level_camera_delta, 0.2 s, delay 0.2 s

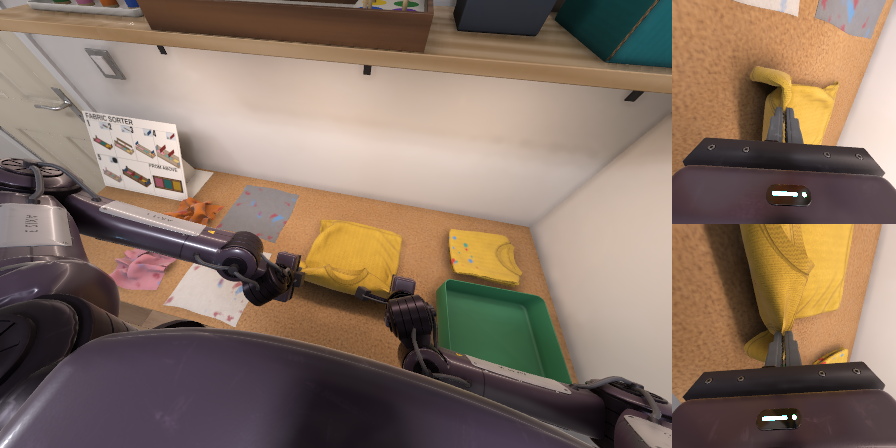R 157 599 204, 13 86 50, 21 -51 83, 3. L -112 600 268, 12 85 51, 21 -52 83, 3. Base. Camera 712, 0 81 59, 100 0 0

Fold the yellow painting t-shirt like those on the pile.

R491535466492500502499 L491536468491500502499 B500500500
